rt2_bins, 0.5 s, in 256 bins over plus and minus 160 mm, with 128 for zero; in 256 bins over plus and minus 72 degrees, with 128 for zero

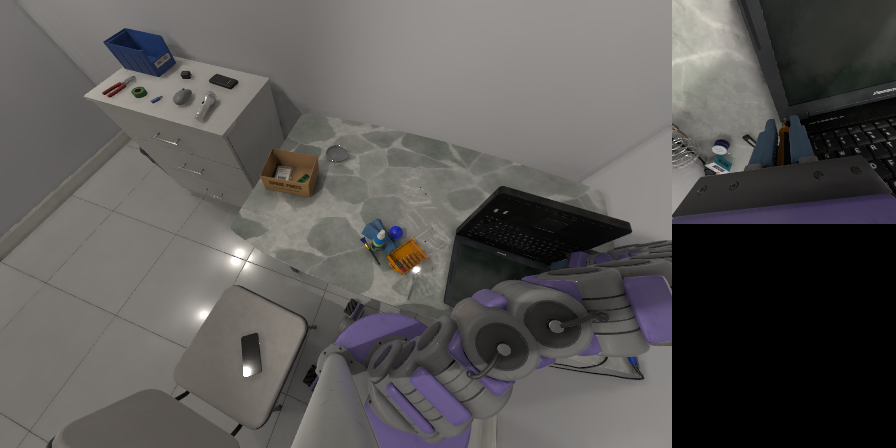R 600 -346 60, 23 4 -97, -12 99 1, 19. Base. Camera 22 174 796, 38 24 -89, 54 -84 0

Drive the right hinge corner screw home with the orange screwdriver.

0 128 131 132 139 131 77 255 128 128 128
